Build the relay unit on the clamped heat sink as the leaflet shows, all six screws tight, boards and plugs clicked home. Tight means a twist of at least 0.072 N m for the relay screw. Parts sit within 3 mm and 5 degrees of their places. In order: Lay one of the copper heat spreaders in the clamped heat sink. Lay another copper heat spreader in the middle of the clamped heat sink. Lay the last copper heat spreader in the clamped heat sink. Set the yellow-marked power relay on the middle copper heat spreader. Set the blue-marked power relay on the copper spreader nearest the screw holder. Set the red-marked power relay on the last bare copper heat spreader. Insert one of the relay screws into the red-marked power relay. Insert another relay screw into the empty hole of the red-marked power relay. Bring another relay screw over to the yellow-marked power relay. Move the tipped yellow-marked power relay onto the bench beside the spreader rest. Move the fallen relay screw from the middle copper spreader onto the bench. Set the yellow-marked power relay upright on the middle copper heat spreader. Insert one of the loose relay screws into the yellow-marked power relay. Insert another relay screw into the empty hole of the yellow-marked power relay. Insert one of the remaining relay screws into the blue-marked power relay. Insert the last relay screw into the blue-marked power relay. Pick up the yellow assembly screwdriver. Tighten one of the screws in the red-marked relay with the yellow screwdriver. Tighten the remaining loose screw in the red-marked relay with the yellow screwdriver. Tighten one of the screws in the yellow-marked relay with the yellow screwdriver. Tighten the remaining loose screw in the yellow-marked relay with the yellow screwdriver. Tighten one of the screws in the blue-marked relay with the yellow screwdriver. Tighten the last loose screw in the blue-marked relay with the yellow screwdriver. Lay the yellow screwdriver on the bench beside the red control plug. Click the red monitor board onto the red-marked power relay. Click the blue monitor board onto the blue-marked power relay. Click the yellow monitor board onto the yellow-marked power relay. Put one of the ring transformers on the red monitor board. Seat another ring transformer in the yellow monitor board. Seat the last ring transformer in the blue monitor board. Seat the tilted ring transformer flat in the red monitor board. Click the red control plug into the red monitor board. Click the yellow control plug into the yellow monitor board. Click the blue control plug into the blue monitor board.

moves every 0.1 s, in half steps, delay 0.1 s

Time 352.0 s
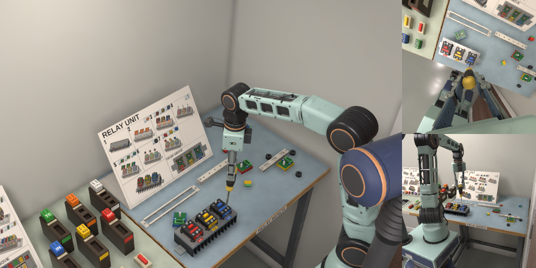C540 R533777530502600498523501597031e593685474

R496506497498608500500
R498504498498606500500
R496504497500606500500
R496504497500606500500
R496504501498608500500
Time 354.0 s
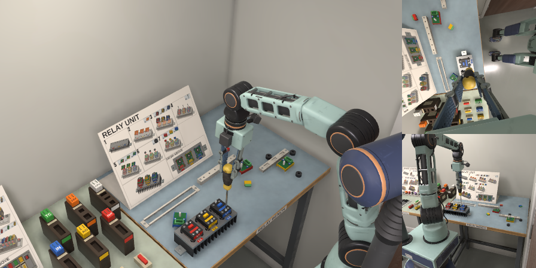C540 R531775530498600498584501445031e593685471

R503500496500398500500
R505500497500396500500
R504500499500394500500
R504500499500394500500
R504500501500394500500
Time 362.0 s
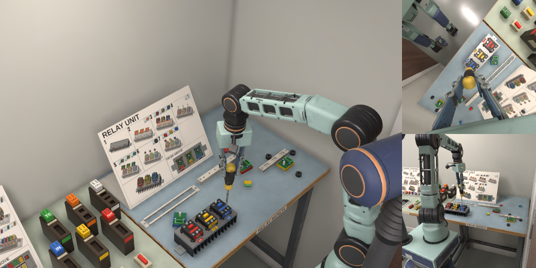C540 R533777532501600503401501486031e596685475

R502506498500604500500
R503506496500606500500
R503506496500608500500
R501506496500606500500e487502495
R499506496500606500500
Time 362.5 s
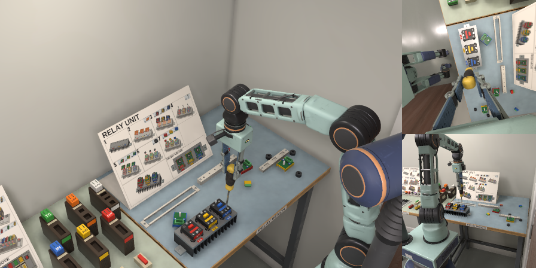C540 R533777531503600501432501573031e595685474

R499506496500606498500
R499506496500606500500
R498506498500608500500
R498506498500608500500
R496506497500606500500
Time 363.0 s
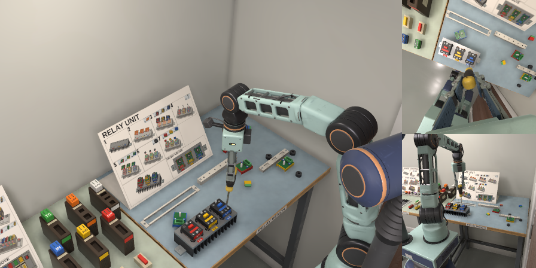C540 R533777530503600498523501597031e593686473

R496506497500606500500
R496506497500606500500
R496506499500606500500
R498504500500608500500
R498504502500606500500
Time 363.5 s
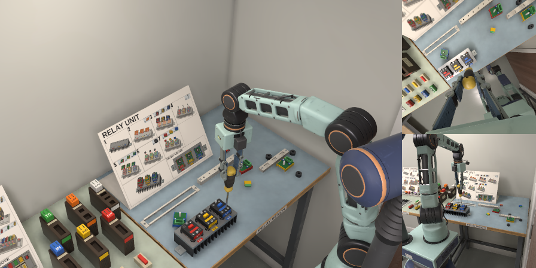C540 R532777530500600497593501536031e592686473

R498504502500608500500
R496504501500608500500
R497504504500606500500e492500488
R497504504500608500500
R497504504500608500500
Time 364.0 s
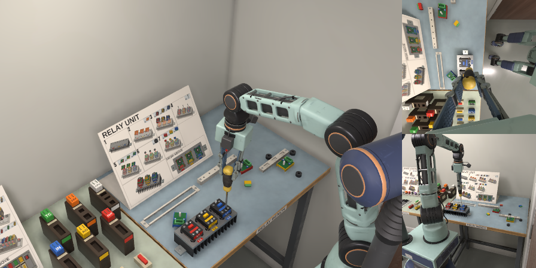C540 R531777531497600498581501442031e592685471

R499504504500606500500
R501502504500602500500
R500494502502564500500
R500486500502516500500
R500486498500462500500
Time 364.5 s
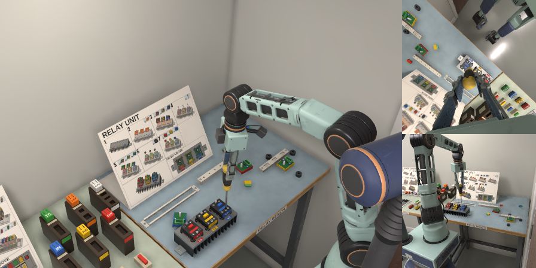C540 R531777531497600501519502402031e591685469

R501496496498418500500
R499500496500398500500
R501500496500396500500
R503500496500394500500
R502500498498396500500
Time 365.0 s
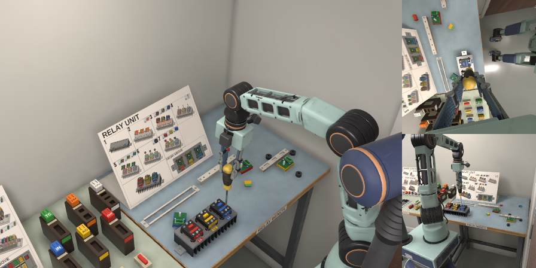C540 R531776530497600499583502444031e592685470

R502498498500396500500
R504500499500396500500
R505500497500396500500
R504500499500396500500
R504500501500396500500
